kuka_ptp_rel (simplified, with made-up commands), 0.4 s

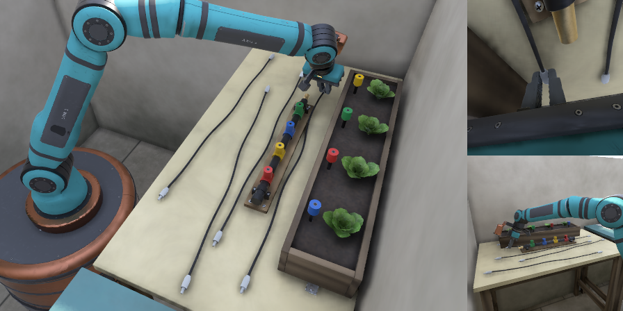R joints -18 26 78 21 58 -61, 910 355 35, 20 39 -90, -94 34 -6, 12. Camera 843 -642 762, -15 66 -74, 97 23 0

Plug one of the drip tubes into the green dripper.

PTP_REL {A1 -1.94, A2 -0.19, A3 -5.68, A4 -21.60, A5 8.88, A6 -1.04}
GRIP(0.5)
